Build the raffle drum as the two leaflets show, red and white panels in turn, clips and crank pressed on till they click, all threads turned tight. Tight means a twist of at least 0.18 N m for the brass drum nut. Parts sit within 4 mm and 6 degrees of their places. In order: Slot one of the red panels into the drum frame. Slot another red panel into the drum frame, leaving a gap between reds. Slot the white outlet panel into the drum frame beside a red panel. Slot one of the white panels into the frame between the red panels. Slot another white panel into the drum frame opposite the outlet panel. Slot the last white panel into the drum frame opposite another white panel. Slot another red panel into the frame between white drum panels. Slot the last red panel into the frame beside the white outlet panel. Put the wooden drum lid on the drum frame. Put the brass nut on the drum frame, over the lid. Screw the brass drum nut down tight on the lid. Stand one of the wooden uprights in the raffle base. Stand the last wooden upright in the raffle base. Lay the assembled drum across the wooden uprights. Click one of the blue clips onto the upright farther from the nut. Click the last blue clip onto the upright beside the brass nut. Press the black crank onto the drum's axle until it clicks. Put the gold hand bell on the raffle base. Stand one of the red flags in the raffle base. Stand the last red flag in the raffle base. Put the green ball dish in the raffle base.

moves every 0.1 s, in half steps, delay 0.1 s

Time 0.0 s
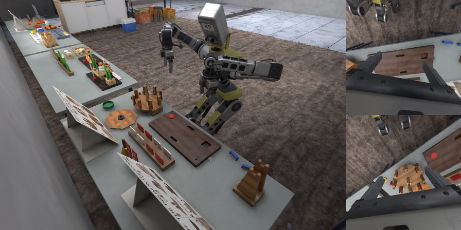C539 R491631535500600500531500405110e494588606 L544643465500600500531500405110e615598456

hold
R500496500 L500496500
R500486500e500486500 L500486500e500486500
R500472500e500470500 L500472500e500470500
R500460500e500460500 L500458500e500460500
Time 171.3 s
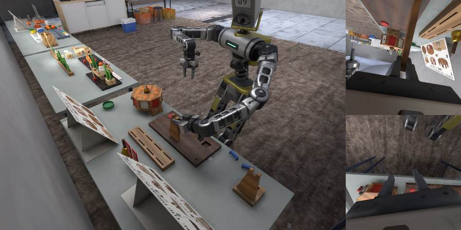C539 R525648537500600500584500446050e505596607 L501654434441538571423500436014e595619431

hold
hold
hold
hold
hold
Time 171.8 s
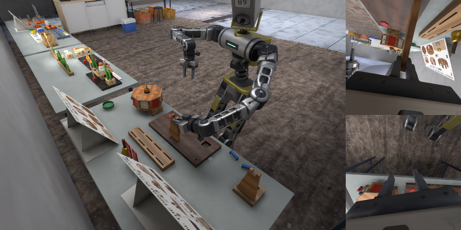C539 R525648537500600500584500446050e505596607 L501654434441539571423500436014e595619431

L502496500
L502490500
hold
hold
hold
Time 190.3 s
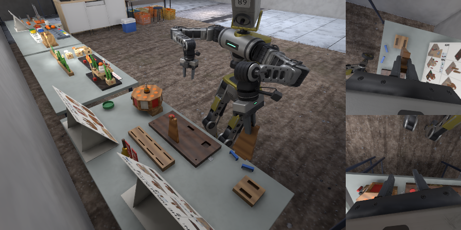C539 R525648537500600500584500446050e505596607 L567615375520595475423500436014e617584421

L446500611504500501500e481480505
L446514613e477486506
L446526613e473482509
L448536610502500502500e472468513
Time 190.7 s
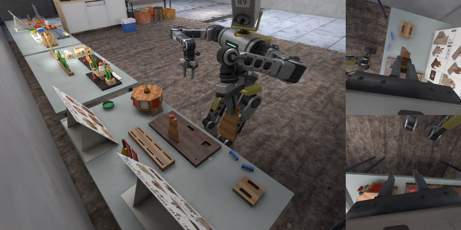C539 R525648537500600500584500446050e505596607 L556613399519595477423500436014e614581422

L450544608505500503500e464472514
L451550606e454492514
L451558604504498501500e444504516
L451562602
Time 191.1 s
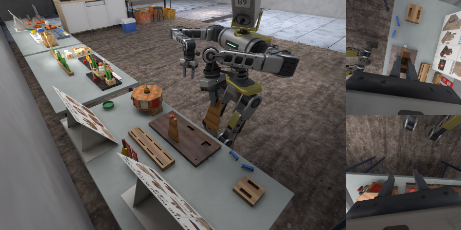C539 R525648537500600500584500446050e505596607 L545621422518596478423500436014e606576424

L452564600502500502500
L455566595503500504500
L458572588
L463576581502500502500e440524531
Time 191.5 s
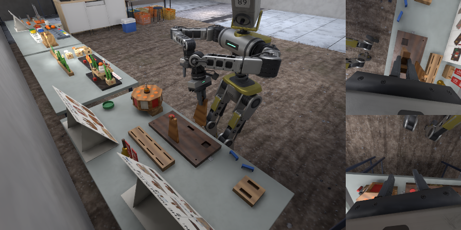C539 R525648537500600500584500446050e505596607 L534635443517596479424500435014e592580429

L472574562
L482566540502500502500
L491548518
L497528505
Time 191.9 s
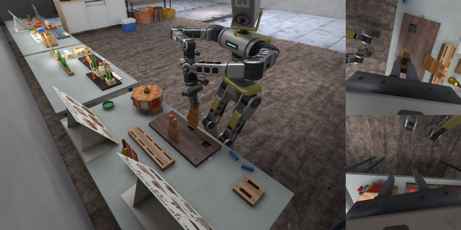C539 R524648537500600500584500446050e505596607 L528651456516597481424500435014e582586434

hold
hold
L500498500
hold
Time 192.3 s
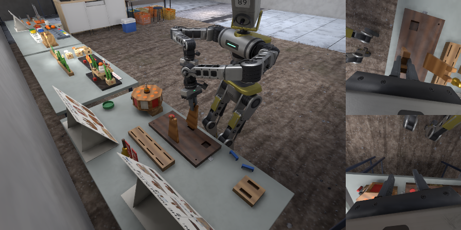C539 R525648537500600500584500446050e505596607 L527655457516597481424500435014e581588434

hold
L500502500
L500506500502502500500
L500510500
L498510500
L500510500500500502500
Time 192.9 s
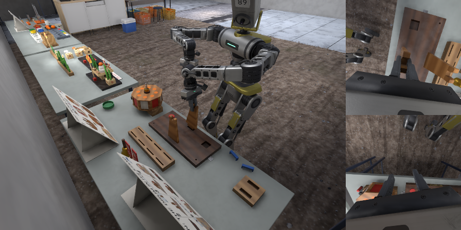C539 R525648537500600500584500446050e505596607 L527656457516597482423501436014e581588434

L502508498
L503504495
L500502500497500496500
L497502507495500495500
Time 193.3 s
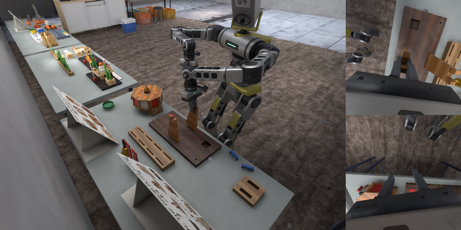C539 R525648537500600500584500446050e505596607 L528658456515597482423500436014e582589434

L495502509493500495500
L495502507493500495500
L495502507495500495500
L495504507495500495500
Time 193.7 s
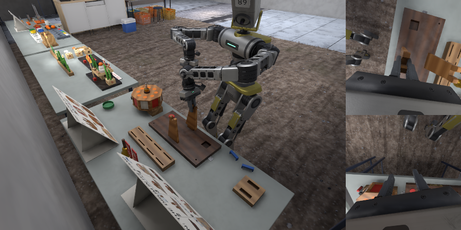C539 R525648537500600500584500446050e505596607 L526658458519595477423500436014e578589437

L495506507495500497500
L495506505497500496500
hold
L498500502
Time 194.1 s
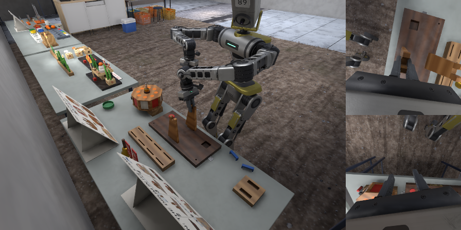C539 R525648537500600500584500446050e505596607 L525659459522594475423500436014e575590439

hold
hold
L500504500500500500500
L500510500
L500512500
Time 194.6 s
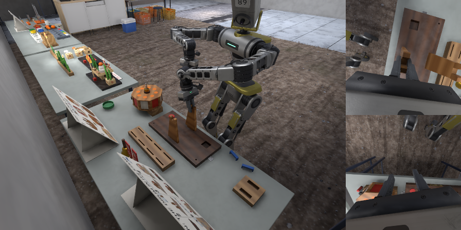C539 R525648537500600500584500446050e505596607 L525660459522594474423500436014e574590440

L500510500
L500506500
hold
hold
R492506503503482508508 L500502500500500500522
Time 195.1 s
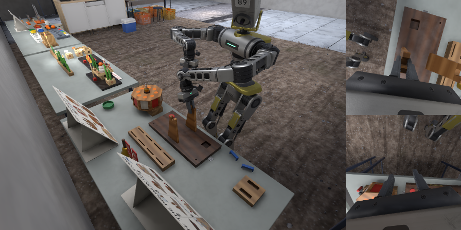C539 R525648537500600500584500446050e505596607 L525662459522594474423500436014e574591440

R483510507505462517514 L500498500
R477514510508448523500 L500480500
R474516513513440526505 L500456500e502472500
R472518513517436526500 L500430500
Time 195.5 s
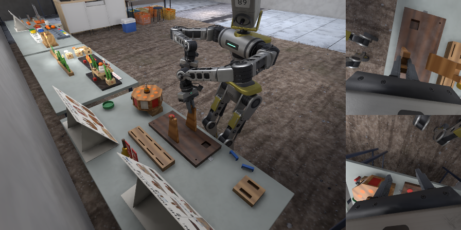C539 R521650539489599503594511468064e505596606 L525660459522594474423500436014e574591440

R471518511519438525504 L500414500
R471518511521438527500 L500402500
R471516511523438527505 L500400500e509450505
R471516511525440526500 L500418500e506450509
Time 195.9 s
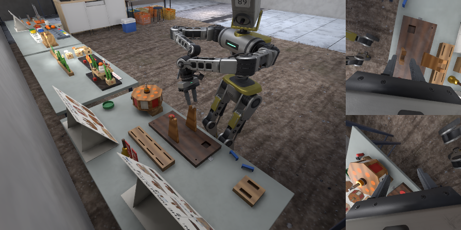C539 R515654541468595505594531516073e505594604 L525643459522594474423500436036e576582439

R469518509527442526505 L500446500e504456511
R469518509529442525500e498484488 L500474500e501474508
R471516509531444525505
R471514509533444527500
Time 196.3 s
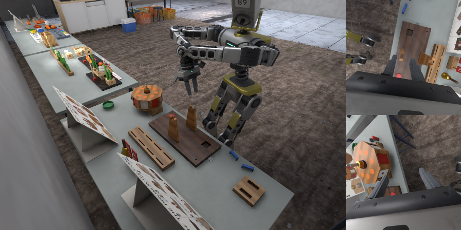C539 R509658543448585504569539560083e504592602 L525630460522594474423500436036e577573441

R473516509535446526505
R473516507537448526500
R473516507537448528504
R471516507537448528500
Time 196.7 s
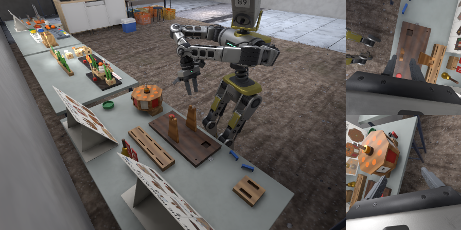C539 R503662545431572500531530590093e504590598 L525630460522594474423500436036e577573441

R472516505539450528505e500510490
R472516505540452530500e499528506
R474516504542454531503e499540518 Le500500500
R474514504542454533500e502542524 Le500500500
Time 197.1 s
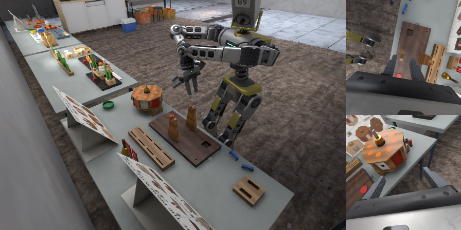C539 R497665546418557490490504599102e504592597 L525630459522594474423500436036e577573441

R474516502542456533500e503538528
R476516502542458533500e505536530
R476516502543458535500e505530532
R476516500545458537500e507528529
